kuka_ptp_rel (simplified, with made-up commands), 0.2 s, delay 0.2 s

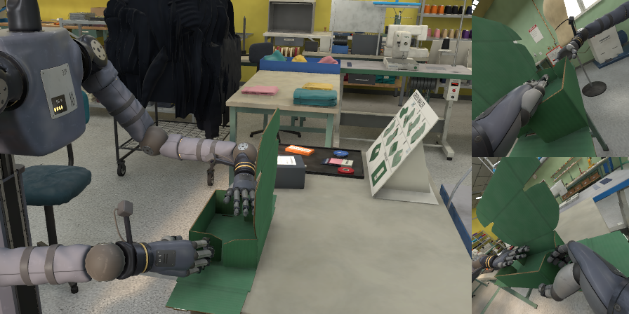R joints -8 23 -4 105 85 -42 13, 472 -130 59, 8 95 -31, 100 -8 1, 48, tips 15 14 125, 20 76 125, 4 80 125, -13 80 121, -27 82 110. L joints 27 20 -21 73 89 -72 -69, 538 84 10, -1 -47 -88, -24 86 -46, 25, tips 52 -105 73, 26 -139 103, 4 -153 102, -18 -145 98, -40 -124 84. Torso joints 701. Base. Camera 713 -1014 591, -15 93 -34, 99 17 2

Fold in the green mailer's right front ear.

R: PTP_REL {A1 -0.06, A2 -0.82, A3 -1.03, A4 0.70, A5 -2.13, A6 0.64, A7 1.38}
R: GRIP(26.0)
R: SET_thumb({thumb_x 0.0, thumb_y 2.3, thumb_z -0.4})
R: SET_index({index_x 0.0, index_y -2.8, index_z -0.4})
R: SET_middle({middle_x 0.0, middle_y -1.6, middle_z -0.5})
R: SET_ring({ring_x 0.0, ring_y -4.9, ring_z 0.0})
R: SET_little({little_x 0.0, little_y -4.7, little_z 0.0})
L: PTP_REL {A1 0.02, A2 -0.01, A3 0.00, A4 -0.06, A5 0.01, A6 -0.01, A7 -0.03}
L: GRIP(26.4)
L: SET_little({little_x 0.3, little_y 1.5, little_z 0.5})
